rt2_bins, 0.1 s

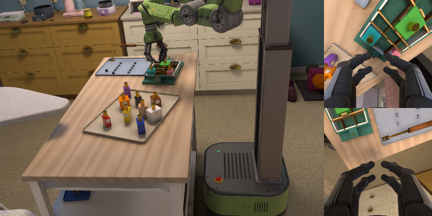R 483 -401 205, -1 0 -100, 94 -34 -1, 14, tips 18 -15 146, 18 15 147, -18 15 146, -18 -15 146. L 446 -58 120, -14 22 -97, -83 -56 -1, 30, tips 18 23 147, 18 -23 147, -18 -22 146, -18 22 146. Base. Camera 136 1559 768, 17 -85 -49, -99 -14 -9

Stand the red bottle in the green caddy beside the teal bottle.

0 128 128 128 128 128 128 227 128 128 128 128 128 128 128 128 128 128 128 128 134 146 128 128 129 124 194 128 128 128 128 128 128 128 128 128 128 128 128 128 128 128
